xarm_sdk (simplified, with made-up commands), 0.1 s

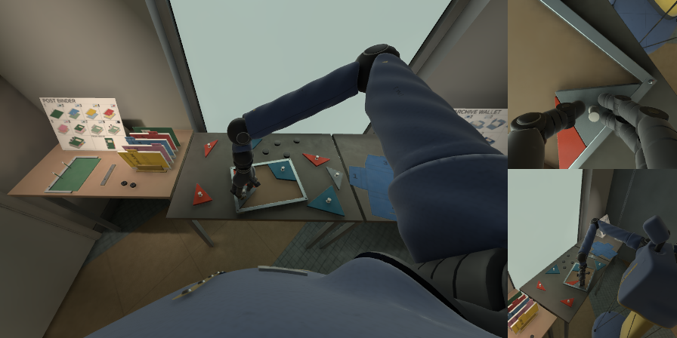R 546 -12 42, 0 1 -100, -62 79 1, 20, tips 0 -22 176, 15 18 178, -15 24 178. Base. Camera 131 -12 767, 60 -6 -80, -11 -99 0
arm.set_servo_cartesian([546.0, -12.4, 42.3, 179.3, 0.4, -141.8])
arm.set_gripper_position(112)
arm.move_thumb(0.0, -21.8, 176.1)
arm.move_index(15.2, 17.9, 177.6)
arm.move_middle(-15.2, 23.6, 178.3)
base.move(0.0, 0.0, 0.0)

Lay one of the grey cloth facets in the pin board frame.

arm.set_servo_cartesian([546.1, -12.2, 44.2, 179.3, 0.4, -141.8])
arm.set_gripper_position(145)
arm.move_thumb(0.0, -27.5, 176.2)
arm.move_index(15.2, 21.3, 177.9)
arm.move_middle(-15.2, 21.4, 178.3)
